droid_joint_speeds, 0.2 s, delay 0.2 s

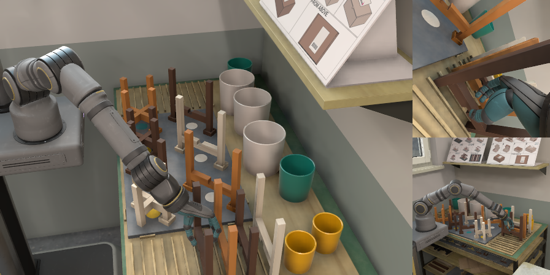R joints 59 54 8 75 44 20 -100, 455 -455 89, -1 -35 -94, 100 -1 0, 25, tips 12 21 104, 21 58 106, 5 58 106. Torso joints 589. Base. Camera 326 -1174 929, 16 79 -59, 98 -20 -1

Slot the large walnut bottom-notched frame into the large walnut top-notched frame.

[0.00, 0.01, 0.00, -0.01, 0.00, 0.00, 0.00, 0.70, 0.000, 0.000, 0.000, 0.000, 0.000, 0.000, 0.000, 0.000, 0.000, 0.000, 0.000, 0.000, 0.00]
